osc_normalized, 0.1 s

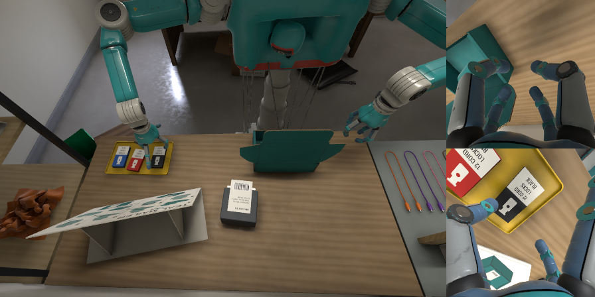R 385 -531 100, -1 0 -100, 5 100 0, 70, tips 0 -45 123, 96 0 109, 0 39 123, -94 0 111. L 406 185 172, 0 -21 -98, -26 94 -20, 40, tips 0 26 123, 27 0 123, 0 -27 123, -27 0 123. Base. Camera 839 -212 810, -52 -6 -85, 0 100 -7

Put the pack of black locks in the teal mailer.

[0.000, -0.012, -0.002, 0.000, 0.000, 0.000, -0.14, 0.000, 0.000, 0.000, 0.000, 0.000, 0.000, 0.000, 0.000, 0.000, 0.000, 0.000, 0.000, 0.000, 0.000, 0.000, 0.000, 0.000, 0.000, 0.37, 0.000, 0.000, 0.000, 0.000, 0.000, 0.000, 0.000, 0.000, 0.000, 0.000, 0.000, 0.000, 0.000, 0.000, 0.000]
